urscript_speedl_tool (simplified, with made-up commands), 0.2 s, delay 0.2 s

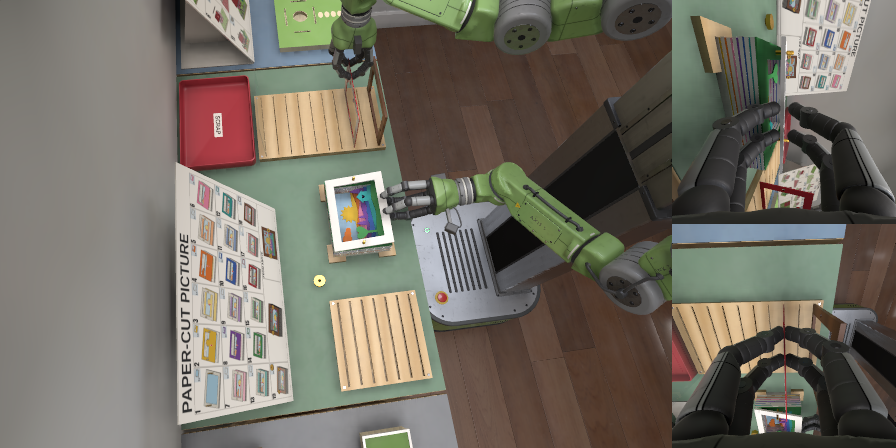R 70 805 681, 0 100 0, 99 0 14, 0, tips 19 -5 145, 18 6 146, -18 6 146, -18 -5 146. L 157 865 365, -97 20 -13, -20 -98 -3, 8, tips 18 12 146, 18 -12 147, -18 -12 146, -18 12 146. Base. Camera 941, 4 94 34, 100 -5 0

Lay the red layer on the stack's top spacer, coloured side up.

right: speedl(in_tool([-0.026, 0.001, -0.074, 0.00, 0.00, 0.00]), a=5)
right: rq_move(255)
right: set_thumb([0.000, 0.000, 0.000])
right: set_index([0.000, 0.000, 0.000])
right: set_middle([0.000, 0.000, 0.000])
right: set_ring([0.000, 0.000, 0.000])
left: speedl(in_tool([0.000, -0.005, -0.018, 0.00, 0.00, 0.00]), a=5)
left: rq_move(238)
left: set_thumb([0.000, 0.000, 0.000])
left: set_index([0.000, 0.000, 0.000])
left: set_middle([0.000, 0.000, 0.000])
left: set_ring([0.000, 0.000, 0.000])
set_base([0.000, 0.000, 0.00])
